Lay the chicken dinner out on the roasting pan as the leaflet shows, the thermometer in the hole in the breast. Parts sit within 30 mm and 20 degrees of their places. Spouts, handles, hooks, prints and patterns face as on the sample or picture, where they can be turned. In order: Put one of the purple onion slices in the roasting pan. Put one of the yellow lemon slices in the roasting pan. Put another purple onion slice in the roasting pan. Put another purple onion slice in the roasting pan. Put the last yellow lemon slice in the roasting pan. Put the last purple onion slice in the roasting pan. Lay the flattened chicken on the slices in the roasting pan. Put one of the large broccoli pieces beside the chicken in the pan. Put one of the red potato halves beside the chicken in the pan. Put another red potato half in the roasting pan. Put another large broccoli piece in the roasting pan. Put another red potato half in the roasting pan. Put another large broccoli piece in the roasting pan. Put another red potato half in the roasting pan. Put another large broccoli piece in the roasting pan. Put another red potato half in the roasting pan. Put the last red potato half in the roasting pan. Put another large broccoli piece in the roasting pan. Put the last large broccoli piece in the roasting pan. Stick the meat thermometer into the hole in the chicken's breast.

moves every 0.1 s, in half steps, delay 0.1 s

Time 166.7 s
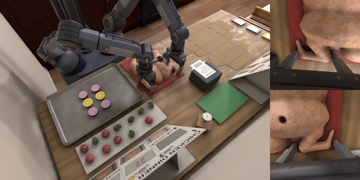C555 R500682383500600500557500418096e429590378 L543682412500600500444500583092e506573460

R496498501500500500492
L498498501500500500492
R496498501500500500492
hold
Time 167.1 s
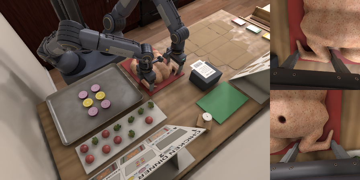C555 R500682383500600500557500418085e429591378 L543682412500600500444500583085e506573460

hold
R499498503500500500492 L498498501500500500492
hold
R498496501500500500492 L498496501
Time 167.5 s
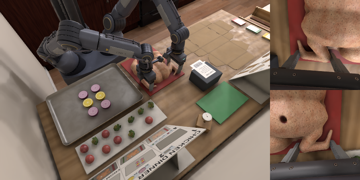C555 R500682383500600500556500417081e429591378 L543682412500600500444500583081e506573460

R498488501 L498488501
R496476501 L496474501500500500492
R491452499502500499500 L491452499
R483438495 L483438493
R468438481 L468440481
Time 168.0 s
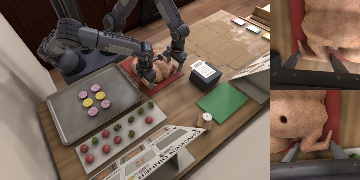C555 R500678383501600499557499418081e427588378 L543678412500600499444501583080e504571462

R450454471 L450456471
R431476460 L431476460
R420490452 L419490450
R412494448 L412496448
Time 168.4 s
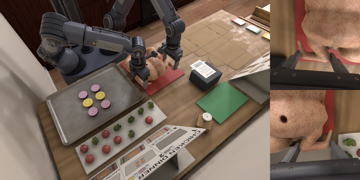C555 R491669377501600499556499417080e417581375 L533669406500600499443501582080e499567463

R412494448 L412494448503502503500
R412496448 L412494448
R412496448 L412496448
R415496449 L412496448
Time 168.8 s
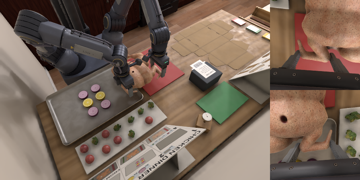C555 R472669364501600499556499417080e401575370 L515669394500600500443500582080e495567456

R415494449 L412494448
R413494450 L412494448
R415496449 L412494448501504502500
R414496447503500503500 L412496448
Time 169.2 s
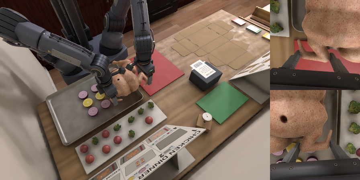C555 R453669353501600499556498417080e386571369 L496669382500600501443500582080e491567447

R415496449 L415496449
R415496449 L414496447
R416500449 L415498449
R420510452 L418510452
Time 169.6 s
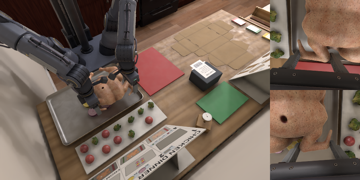C555 R435669341502600499556498417080e373569370 L478669370500600501443499582080e485569436

R430522459 L429522459
R452532472 L452532472
R476536487 L475534488
R493526498 L491524499
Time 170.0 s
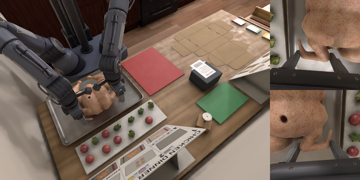C555 R420674331502600499556498417080e366570369 L462674360500600501443499582079e478574425

R499518503503500503520 L496516501498504501521
R501508504 L501506502
L501500504
L501500504
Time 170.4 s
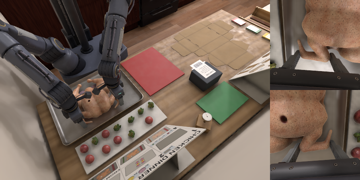C555 R419679331501600499556499417081e367572367 L461679360500600501443499582083e478576422

hold
hold
R501500502
hold
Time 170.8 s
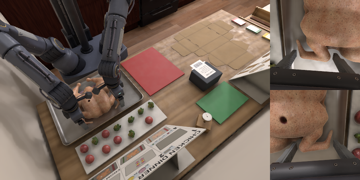C555 R419679331501600500556500417100e368572366 L461679360500600500444500583100e478576422

hold
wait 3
R501498504 L503498503
R502498506 L504498505
hold
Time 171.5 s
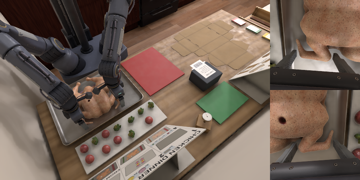C555 R419679331500600500556500417100e368572366 L462679360500600500444500583100e478576422

hold
R501498502 L501498502
R501496502 L501496502
R502482499 L501488502
R503466497500502500500 L502476499
R509456490500518500500 L512462492500494500500
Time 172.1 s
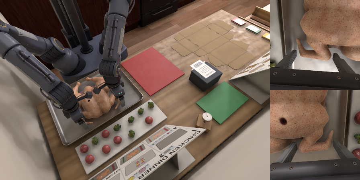C555 R419678331500600500556500417100e368572367 L462678360500600500444500583100e478576423

R515454482500536500460 L526454483500486500500
R518466479500552500460 L536462475500472500500
R518480479500560500460 L541476471500458500460
R518490479500562500460 L541492471500450500460
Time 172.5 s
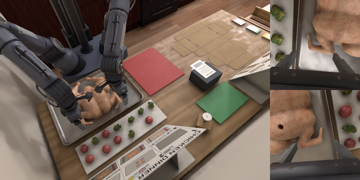C555 R422669327501600500534500406095e369570368 L467670356500600500435500576100e479575425

R518494479500562500465 L539498472500448500460
R519496476500564500500 L539502472500448500500
R517498477500562500500 L537502472500450500461
R517498477500564500500 L539502472500450500500
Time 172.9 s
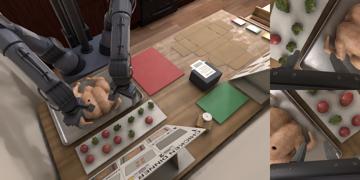C555 R426668322501600500488500401046e374571367 L475669349499600501411499546077e479578421

R518500479500564500500 L539502472499450498500
R518500479498562501500e525514487 L537502472499450498500
R519500476498562501500 L538502470500450500500
R519500476500562500500 L539502472498450501500
